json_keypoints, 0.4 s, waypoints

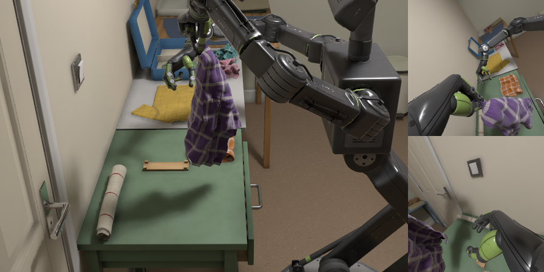R 549 -162 1075, -20 74 -64, 96 26 1, 40, tips 14 19 125, 24 75 126, 6 74 126, -10 40 66, -22 39 60. L 476 42 1282, 3 -8 -100, -34 93 -9, 0, tips 14 -38 125, 25 -48 125, 4 -49 125, -10 -43 55, -22 -42 51. Base. Camera 398 1498 1828, 4 -87 -50, -100 -3 -3
{"right": {"points": [572.5, -250.8, 1151.5, 519.8, -169.6, 1074.4, 578.1, -153.7, 1075.0], "thumb": [14.4, 19.1, 124.7], "index": [24.1, 74.8, 125.6], "middle": [5.9, 74.3, 125.7], "ring": [-9.9, 40.3, 65.7], "little": [-21.6, 38.9, 59.7]}, "left": {"points": [472.2, 51.8, 1401.6, 472.8, 51.1, 1281.2, 479.7, 32.4, 1283.0], "thumb": [13.7, -38.0, 125.4], "index": [24.9, -47.8, 124.9], "middle": [4.3, -48.8, 125.5], "ring": [-9.7, -43.4, 55.5], "little": [-22.0, -41.9, 50.9]}, "base": [0.0, 0.0, 0.000]}

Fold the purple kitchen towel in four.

{"right": {"points": [572.5, -250.6, 1151.5, 519.8, -169.4, 1074.4, 578.1, -153.5, 1075.0], "thumb": [14.6, 19.1, 124.7], "index": [24.8, 75.1, 125.4], "middle": [5.6, 74.4, 125.7], "ring": [-10.0, 40.3, 65.5], "little": [-21.3, 38.9, 59.7]}, "left": {"points": [472.6, 52.2, 1401.5, 473.0, 51.4, 1281.1, 479.9, 32.7, 1282.9], "thumb": [17.7, -63.2, 115.8], "index": [20.7, -37.5, 120.8], "middle": [4.8, -38.5, 119.7], "ring": [-9.8, -43.0, 55.5], "little": [-21.4, -41.2, 51.2]}, "base": [-0.1, 0.2, 0.000]}
